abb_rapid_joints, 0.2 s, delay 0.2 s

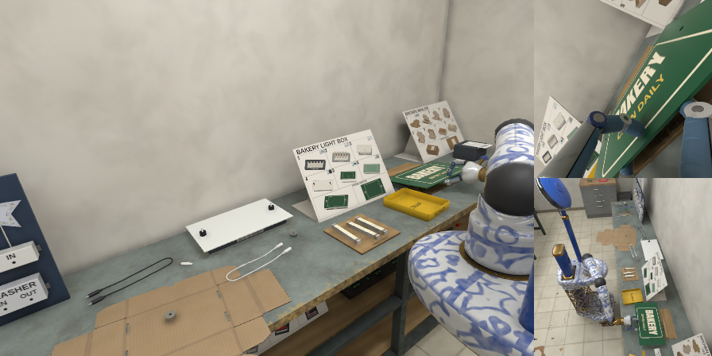R joints 67 79 -8 61 109 76 42, 500 -552 78, 99 -4 -11, -11 2 -99, 79, tips 0 21 119, 48 36 147, -48 39 145. Torso joints 585. Base. Camera -170 710 594, 82 -45 -36, -52 -85 -10
MoveAbsJ [66.6,78.6,-7.8,61.0,109.0,75.5,41.8], vmax, fine, tool0;
g_MoveTo 79.3;
Set_thumb [0.0,21.3,118.7];
Set_index [47.9,36.4,146.6];
Set_middle [-48.0,38.5,145.3];
Set_torso [584.8];
Set_base [0.0,0.0,0.0];

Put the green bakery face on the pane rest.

MoveAbsJ [66.7,82.8,-7.3,54.3,109.3,74.1,43.4], vmax, fine, tool0;
g_MoveTo 63.8;
Set_thumb [0.0,36.3,82.1];
Set_index [41.8,4.1,145.4];
Set_middle [-46.3,16.6,146.1];
Set_base [0.0,-0.1,0.0];
